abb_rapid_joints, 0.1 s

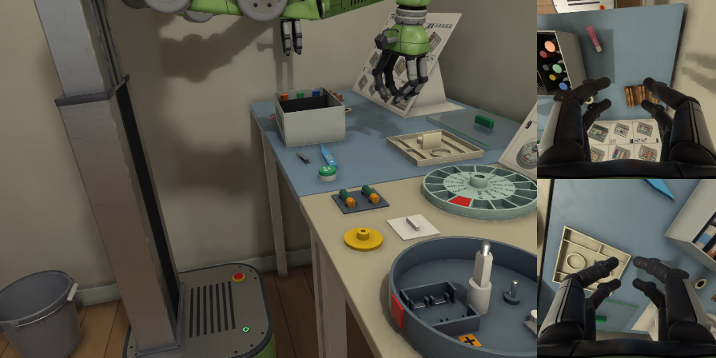R joints 5 12 55 34 138 134 10, 565 -207 929, -9 15 -98, -45 88 17, 19, tips 18 -18 146, 18 17 146, -18 16 145, -18 -17 146. L joints 15 -31 91 54 61 -149 -48, 440 290 995, 0 0 -100, 8 100 0, 45, tips 19 30 147, 18 -30 146, -18 -31 146, -18 31 147. Torso joints 773. Base. Camera 167 -1030 1147, 10 91 -41, 98 -16 -11
T_ROB_R: MoveAbsJ [5.2,11.5,54.9,33.6,138.2,134.4,9.6], vmax, fine, tool0;
T_ROB_R: g_MoveTo 18.6;
T_ROB_R: Set_thumb [18.3,-17.8,145.6];
T_ROB_R: Set_index [18.4,16.8,145.5];
T_ROB_R: Set_middle [-18.4,16.5,145.5];
T_ROB_R: Set_ring [-18.4,-16.7,145.7];
T_ROB_L: MoveAbsJ [14.7,-31.5,90.6,54.0,61.4,-149.1,-48.3], vmax, fine, tool0;
T_ROB_L: g_MoveTo 44.7;
T_ROB_L: Set_thumb [18.9,30.5,146.6];
T_ROB_L: Set_index [18.4,-30.2,146.5];
T_ROB_L: Set_middle [-18.4,-31.0,146.3];
T_ROB_L: Set_ring [-18.4,31.0,146.9];
Set_torso [773.1];
Set_base [0.0,0.0,0.0];

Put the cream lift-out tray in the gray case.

T_ROB_R: MoveAbsJ [6.4,20.5,43.8,35.0,140.3,125.9,25.8], vmax, fine, tool0;
T_ROB_R: g_MoveTo 24.1;
T_ROB_R: Set_thumb [18.3,-19.6,146.1];
T_ROB_R: Set_index [18.4,20.3,146.3];
T_ROB_R: Set_middle [-18.4,19.5,146.3];
T_ROB_R: Set_ring [-18.4,-20.1,146.7];
T_ROB_L: MoveAbsJ [14.7,-31.5,90.7,53.9,61.4,-149.2,-48.2], vmax, fine, tool0;
T_ROB_L: g_MoveTo 44.6;
T_ROB_L: Set_thumb [18.9,30.6,146.6];
T_ROB_L: Set_index [18.4,-30.4,146.5];
T_ROB_L: Set_middle [-18.4,-31.2,146.3];
T_ROB_L: Set_ring [-18.4,31.0,147.0];
